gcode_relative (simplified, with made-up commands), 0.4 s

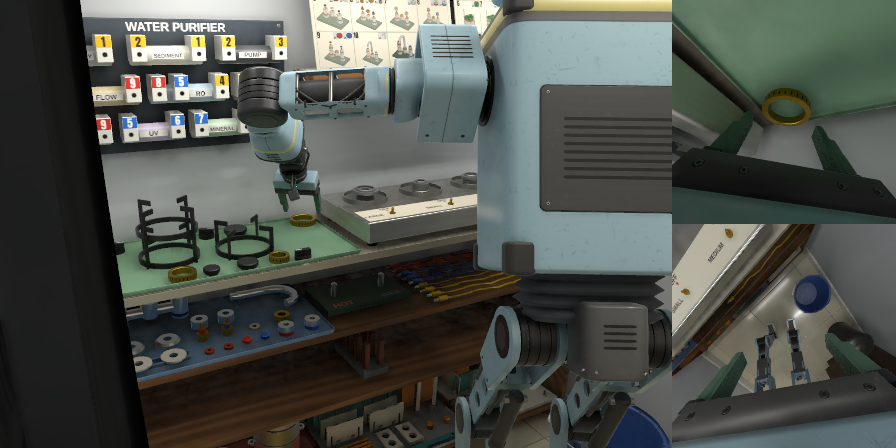R 310 -97 1053, 0 0 -100, 0 -100 0, 110. L 449 543 831, 49 -11 -87, 19 98 -1, 82. Base. Camera -1009 421 1287, 95 2 -33, 2 -100 1

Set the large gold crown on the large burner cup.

T2 G91 G1 X5.6 Y-0.3 Z-9.1
